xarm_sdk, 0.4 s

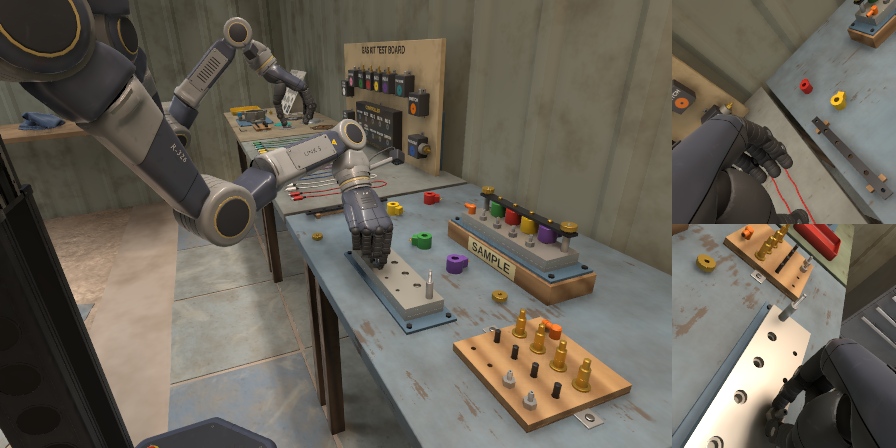R 477 -74 45, 0 -1 -100, 0 -100 1, 3, tips 14 33 124, 17 56 126, 7 45 63, -10 43 56, -22 42 51. L 439 347 250, 0 0 -100, -98 18 0, 39, tips 15 -20 124, 21 -75 125, 4 -74 125, -12 -75 122, -27 -77 109. Base. Camera 204 -688 425, 28 87 -41, 94 -33 -5
right.set_servo_cartesian([476.5, -73.6, 45.1, 179.6, -0.1, 0.0])
right.set_gripper_position(23)
right.move_thumb(14.4, 33.2, 124.2)
right.move_index(16.8, 56.5, 125.7)
right.move_middle(6.8, 45.2, 62.9)
right.move_ring(-9.8, 42.9, 55.5)
right.move_little(-21.8, 41.7, 50.5)
left.set_servo_cartesian([438.9, 346.7, 250.5, 180.0, 0.1, -100.3])
left.set_gripper_position(348)
left.move_thumb(14.6, -19.9, 124.4)
left.move_index(20.9, -74.5, 125.0)
left.move_middle(4.1, -74.0, 125.1)
left.move_ring(-12.4, -75.1, 121.7)
left.move_little(-27.3, -77.4, 109.4)
base.move(0.0, 0.0, 0.0)

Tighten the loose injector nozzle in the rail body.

right.set_servo_cartesian([476.6, -73.6, 44.2, 180.2, 0.0, 1.6])
right.set_gripper_position(0)
right.move_thumb(14.6, 32.1, 124.2)
right.move_index(16.6, 57.5, 125.7)
right.move_middle(6.8, 45.2, 62.8)
right.move_ring(-9.9, 43.1, 55.2)
right.move_little(-21.1, 40.9, 51.3)
left.set_servo_cartesian([438.7, 346.6, 250.6, 180.0, 0.1, -100.3])
left.move_thumb(15.0, -20.2, 124.3)
left.move_index(20.9, -74.6, 125.0)
left.move_middle(4.1, -74.2, 125.1)
left.move_little(-27.2, -77.8, 109.4)
base.move(0.0, 0.1, 0.0)
